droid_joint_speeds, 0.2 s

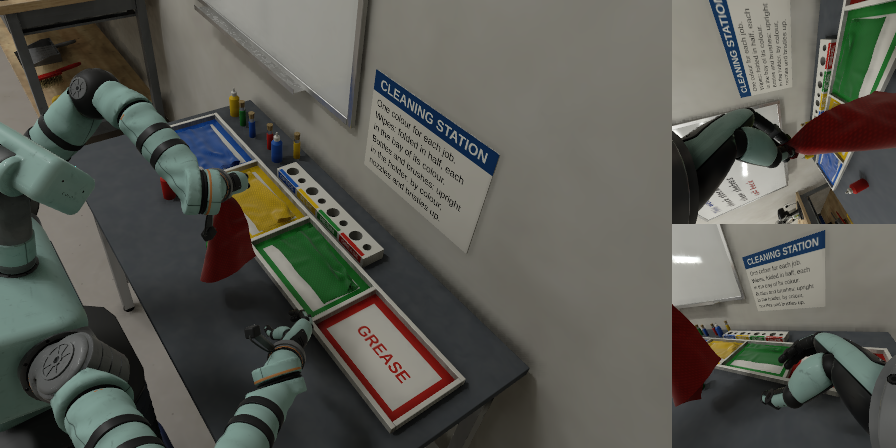R joints 130 114 -133 132 -40 12 -172, 444 -237 197, 1 83 -56, 100 -1 1, 44, tips 12 11 105, 18 68 106, 4 67 106. L joints 149 25 -100 90 145 -139 115, 467 18 348, 1 77 -64, -100 1 0, 0, tips 13 -40 103, 18 -45 106, 3 -38 102. Torso joints 173. Base. Camera 104 -780 1066, 47 56 -68, 80 -59 7

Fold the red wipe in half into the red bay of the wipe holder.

[0.00, 0.00, 0.00, 0.00, 0.00, 0.00, 0.00, 0.46, 0.000, 0.000, 0.000, 0.000, 0.000, 0.000, 0.000, 0.000, 0.000, 0.00, 0.00, 0.00, 0.00, 0.00, 0.00, 0.00, 1.00, 0.000, 0.000, 0.000, 0.000, 0.000, 0.000, 0.000, 0.000, 0.000, 0.000, 0.000, 0.000, 0.00]
